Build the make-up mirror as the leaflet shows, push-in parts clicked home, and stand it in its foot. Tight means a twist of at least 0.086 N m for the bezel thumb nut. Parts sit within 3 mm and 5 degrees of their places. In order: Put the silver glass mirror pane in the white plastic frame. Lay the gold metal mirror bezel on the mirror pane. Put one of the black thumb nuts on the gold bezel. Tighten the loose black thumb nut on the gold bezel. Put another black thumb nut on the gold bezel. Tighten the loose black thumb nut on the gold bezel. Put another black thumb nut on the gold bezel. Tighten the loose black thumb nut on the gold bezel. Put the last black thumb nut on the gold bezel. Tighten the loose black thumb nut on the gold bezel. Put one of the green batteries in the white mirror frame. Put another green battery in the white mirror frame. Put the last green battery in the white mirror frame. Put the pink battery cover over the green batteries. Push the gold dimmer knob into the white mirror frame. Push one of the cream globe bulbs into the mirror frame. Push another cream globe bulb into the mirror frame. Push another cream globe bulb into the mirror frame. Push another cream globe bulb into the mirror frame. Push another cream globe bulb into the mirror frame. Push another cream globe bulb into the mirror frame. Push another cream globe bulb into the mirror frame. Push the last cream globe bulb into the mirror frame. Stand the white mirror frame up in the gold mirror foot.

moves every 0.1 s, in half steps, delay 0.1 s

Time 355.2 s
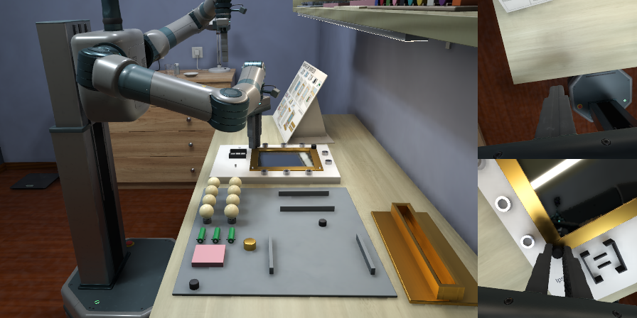C521 R510616595500600500430500428018e491560513 L483552692500600500496500400000e446511764

R499500498500552500500
R499500498500554500500
R499500498500580500500
R498500497500612500500
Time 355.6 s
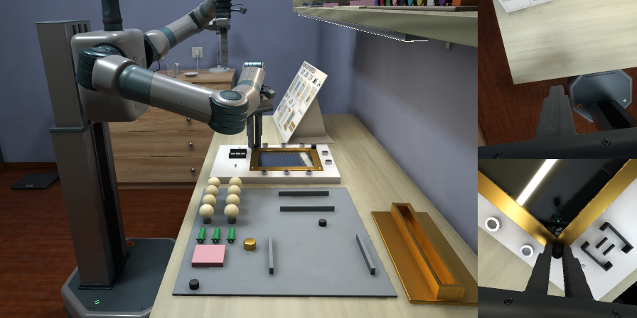C521 R510616595500600500412500453018e491562513 L483552692500600500496500400000e446511764

R499500498500636500500
R499500498500646500500e496524508
R499500498500650500500
R499500498500652500500
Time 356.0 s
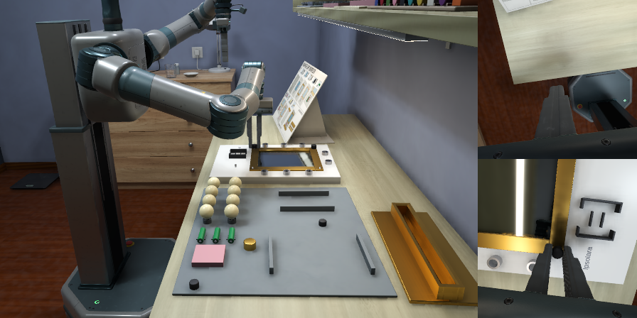C521 R510616595500600500402500519018e490565514 L483552692500600500496500400000e446511764

R499500498500652500500
R499500498500652500500
R499500498500650500500
R499500498500650500500
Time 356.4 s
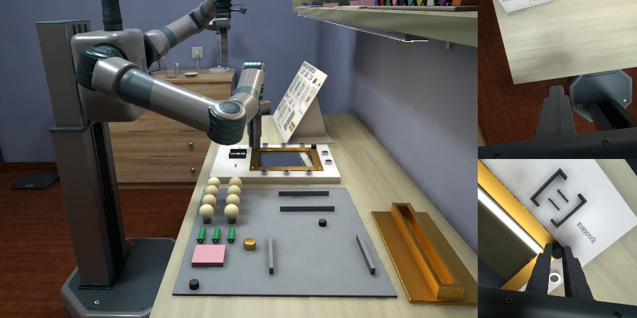C521 R510616595500600500451500587018e489570515 L483552692500600500496500400000e446511764

R499500498500650500500e492530513
R499500498500652500500
R499500498500652500500
R499500498500652500500
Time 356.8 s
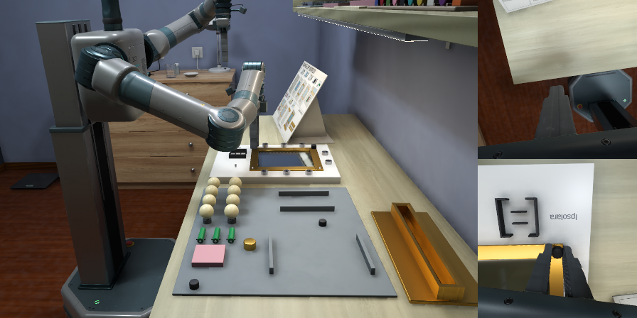C521 R510616595500600500533500594018e488575517 L483552692500600500496500400000e446511764

R499500498500652500500
R499500498500644500500e495524516
R499500498500604500500
hold
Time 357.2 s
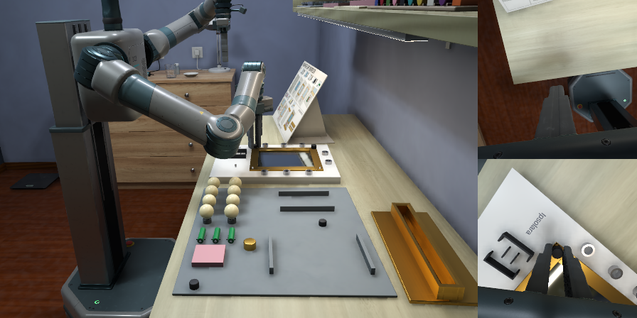C521 R510616595500600500593500537018e486581520 L483552692500600500496500400000e446511764

hold
R499500498500506500500
hold
hold
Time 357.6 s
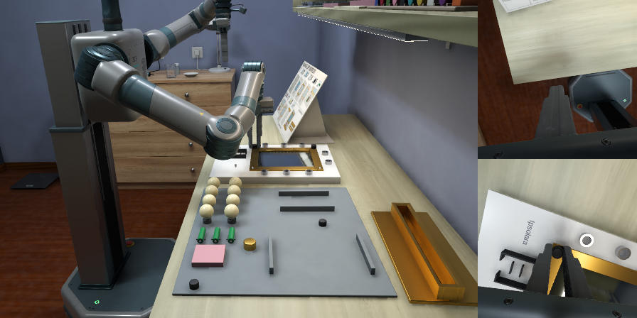C521 R510616595500600500599500513018e486582520 L483552692500600500496500400000e446511764

hold
R499500498500450500510e519432468
R499500498500402500509e533366447
R498496497500366500500e540314440
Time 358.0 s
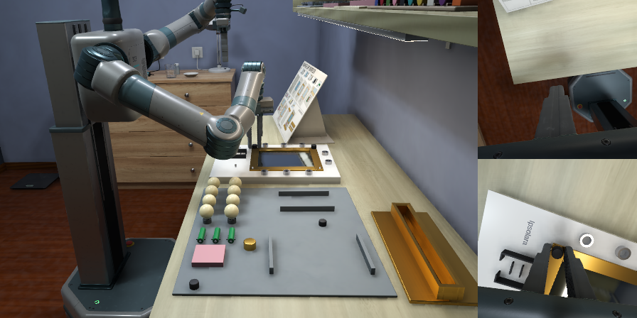C521 R510616595500600500598500518028e486580520 L483552692500600500496500400000e446511764

R496496495501356502500e531330461
R496496495501352502500
R496498495501352502500
R498498497501352502500
